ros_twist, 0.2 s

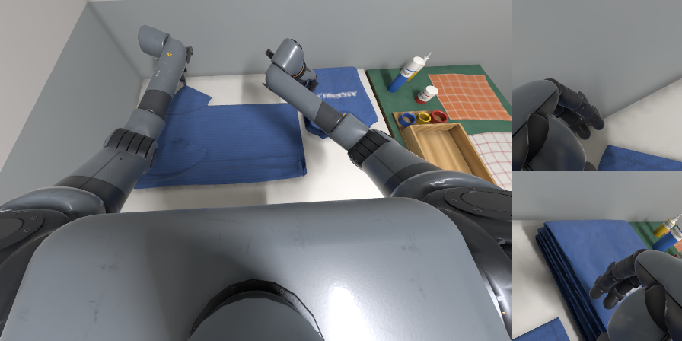R 649 -204 101, 0 -1 -100, 53 -85 1, 59, tips 17 9 124, 27 84 125, 6 85 125, -16 84 121. L 762 267 103, 0 0 -100, -98 -20 0, 56, tips 16 -10 124, 27 -83 125, 6 -83 125, -16 -84 121. Base. Head -3 69. Camera 108 -3 630, 36 -2 -93, -6 -100 0

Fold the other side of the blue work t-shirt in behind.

right_twist: {linear: {x: 0.003, y: 0.011, z: -0.001}, angular: {x: 0.00, y: 0.00, z: -0.04}}
right_gripper: {position: 0.059}
right_thumb: {thumb_x: 0.000, thumb_y: 0.000, thumb_z: 0.000}
right_index: {index_x: 0.000, index_y: 0.000, index_z: 0.000}
right_middle: {middle_x: 0.000, middle_y: 0.000, middle_z: 0.000}
right_ring: {ring_x: 0.000, ring_y: 0.000, ring_z: 0.000}
left_twist: {linear: {x: 0.000, y: 0.003, z: -0.010}, angular: {x: 0.00, y: 0.00, z: 0.00}}
left_gripper: {position: 0.056}
left_thumb: {thumb_x: 0.000, thumb_y: 0.000, thumb_z: 0.000}
left_index: {index_x: 0.000, index_y: 0.000, index_z: 0.000}
left_middle: {middle_x: 0.000, middle_y: 0.000, middle_z: 0.000}
left_ring: {ring_x: 0.000, ring_y: 0.000, ring_z: 0.000}
cmd_vel: {linear: {x: 0.000, y: 0.000}, angular: {z: 0.00}}
head: {pan: 0.00, tilt: 0.00}
